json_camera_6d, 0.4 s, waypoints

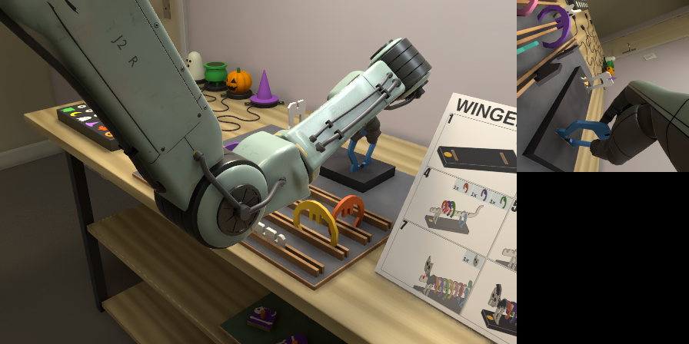R 201 -80 953, 38 51 77, -58 -52 63, 13, tips 19 33 149, 20 79 150, 8 52 89, -14 48 79. Base. Camera 464, -1 -90 -44
{"arm": {"position": [0.201, -0.080, 0.953], "rotation": [-0.722, 0.685, -0.097, -0.580, -0.522, 0.626], "gripper": 0.013, "thumb": [0.019, 0.033, 0.149], "index": [0.020, 0.079, 0.150], "middle": [0.008, 0.052, 0.089], "ring": [-0.014, 0.048, 0.079]}, "base": [0.000, 0.000, 0.000]}

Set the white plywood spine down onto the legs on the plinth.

{"arm": {"position": [0.200, -0.168, 0.909], "rotation": [-0.722, 0.685, -0.097, -0.579, -0.522, 0.626], "gripper": 0.013, "thumb": [0.019, 0.033, 0.149], "index": [0.020, 0.079, 0.150], "middle": [0.007, 0.053, 0.090], "ring": [-0.014, 0.049, 0.079]}, "base": [0.000, 0.000, 0.000]}
